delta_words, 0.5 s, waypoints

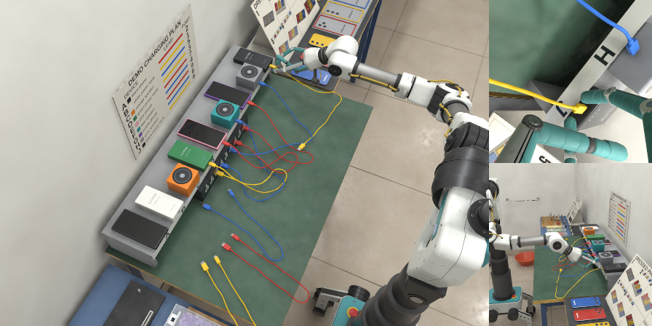R 110 1265 1263, -72 61 33, -60 -79 15, 50, tips 0 53 154, 18 10 199, -18 10 199. Base. Camera 1385, -1 83 55, 100 1 0

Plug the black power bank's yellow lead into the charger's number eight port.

R right 37 up 20 near 23 tipnear 1 ccw 4 tipleft 1 close 1t500500500i500500500m500500500 B500500500
